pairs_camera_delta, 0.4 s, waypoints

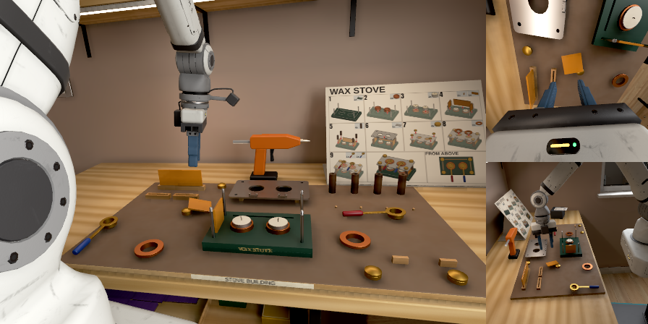R -116 -8 694, -6 96 28, 4 28 -96, 42. Base. Camera 329, -6 -95 -30

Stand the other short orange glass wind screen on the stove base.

position x=+13 y=+80 z=+4 rotation rx=-0.4 ry=-6.2 rz=+2.9 grip=+32 | base forward=+0 left=+0 turn_left=+0.0
